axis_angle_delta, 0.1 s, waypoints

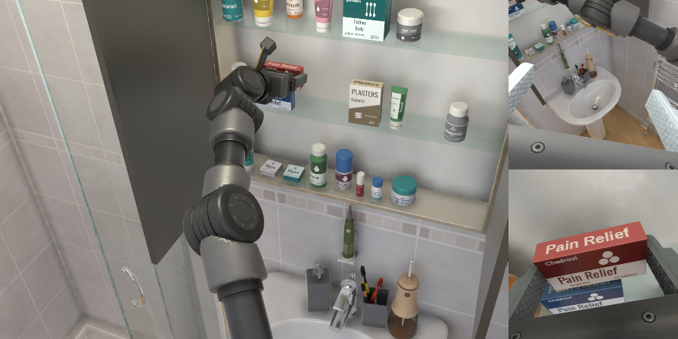R 800 -560 1590, 64 -69 -34, -73 -68 1, 90. L 375 103 1698, 11 -93 -34, -93 2 -36, 110. Camera -268 -136 2240, 75 -24 -62, -35 -93 -7

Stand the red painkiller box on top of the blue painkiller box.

right position: 1.7 1.7 -0.4; rotation: -0.21 -0.91 -0.35 0.3; gripper: 8.6
left position: -0.2 0.0 0.1; rotation: 0.03 -0.85 -0.53 0.1
